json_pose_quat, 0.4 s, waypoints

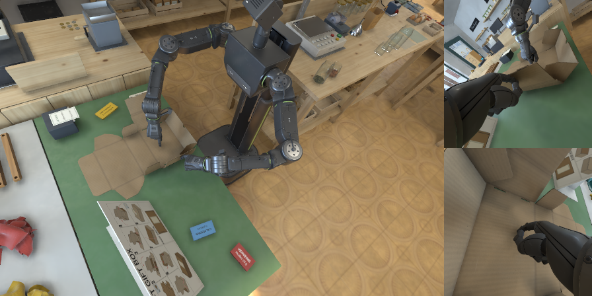R 574 -34 29, -18 -29 -94, 49 80 -34, 0, tips 28 66 79, 24 90 103, 4 34 53, -8 32 49, -18 31 46. L 555 237 121, 5 -16 -99, -52 84 -16, 0, tips 28 -65 80, 24 -92 102, 4 -34 54, -8 -31 49, -19 -32 46. Base. Camera 842 604 1036, -42 -34 -84, -79 59 16
{"right": {"position": [0.574, -0.034, 0.029], "rotation": [0.049, -0.270, -0.947, 0.166], "gripper": 0.000, "thumb": [0.028, 0.066, 0.079], "index": [0.024, 0.090, 0.103], "middle": [0.004, 0.034, 0.053], "ring": [-0.008, 0.032, 0.049], "little": [-0.018, 0.031, 0.046]}, "left": {"position": [0.555, 0.237, 0.121], "rotation": [0.004, -0.270, 0.959, -0.082], "gripper": 0.000, "thumb": [0.028, -0.065, 0.080], "index": [0.024, -0.092, 0.102], "middle": [0.004, -0.034, 0.054], "ring": [-0.008, -0.031, 0.049], "little": [-0.019, -0.032, 0.046]}, "base": [0.000, 0.000, 0.000]}

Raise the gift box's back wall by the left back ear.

{"right": {"position": [0.572, -0.037, 0.016], "rotation": [0.055, -0.267, -0.943, 0.192], "index": [0.026, 0.095, 0.101]}, "left": {"position": [0.573, 0.282, 0.149], "rotation": [0.045, -0.203, 0.973, -0.102], "index": [0.025, -0.092, 0.102], "middle": [0.005, -0.033, 0.054], "little": [-0.018, -0.031, 0.047]}}
